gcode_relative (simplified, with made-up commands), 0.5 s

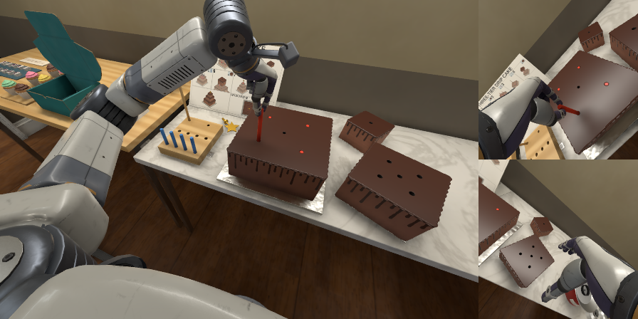R 468 -303 348, 0 0 -100, 100 0 0, 96, tips 15 -12 123, 21 106 124, 4 106 125, -13 107 122, -28 104 102. L 534 128 237, 0 0 -100, -96 27 0, 1, tips 15 -35 125, 16 -57 126, 6 -45 64, -10 -42 58, -22 -42 53. Base. Camera 123 29 508, 62 24 -74, 36 -93 0

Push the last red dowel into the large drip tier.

T2 G91 G1 X2.3 Y-1.1 Z-25.9 A0.9 B1.0 C0.0 S0.0
